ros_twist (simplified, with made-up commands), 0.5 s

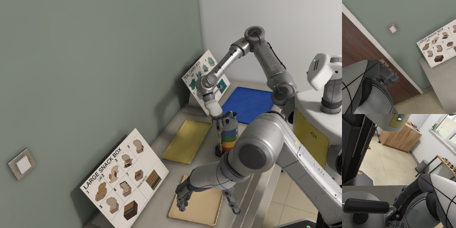R 354 -406 998, 0 0 -100, -11 99 0, 17, tips 16 34 134, 26 66 135, 7 68 135, -11 46 60. L 603 349 1393, 0 -1 -100, -87 50 0, 104, tips 9 10 133, 25 -112 135, 7 -113 135, -11 -113 131. Base. Camera 702 828 1995, -8 -82 -56, -97 20 -15

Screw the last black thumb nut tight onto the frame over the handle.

right_twist: {linear: {x: 0.002, y: 0.002, z: 0.000}, angular: {x: 0.01, y: 0.00, z: 1.27}}
right_gripper: {position: 0.023}
right_thumb: {thumb_x: -0.003, thumb_y: -0.022, thumb_z: 0.005}
right_index: {index_x: 0.002, index_y: 0.015, index_z: 0.002}
right_middle: {middle_x: 0.000, middle_y: 0.017, middle_z: 0.004}
right_ring: {ring_x: 0.000, ring_y: 0.000, ring_z: 0.000}
left_twist: {linear: {x: 0.000, y: 0.000, z: 0.000}, angular: {x: 0.00, y: 0.00, z: 0.00}}
left_gripper: {position: 0.104}
left_thumb: {thumb_x: 0.000, thumb_y: 0.000, thumb_z: 0.000}
left_index: {index_x: 0.000, index_y: 0.000, index_z: 0.000}
left_middle: {middle_x: 0.000, middle_y: 0.000, middle_z: 0.000}
left_ring: {ring_x: 0.000, ring_y: 0.000, ring_z: 0.000}
cmd_vel: {linear: {x: 0.000, y: 0.000}, angular: {z: 0.000}}
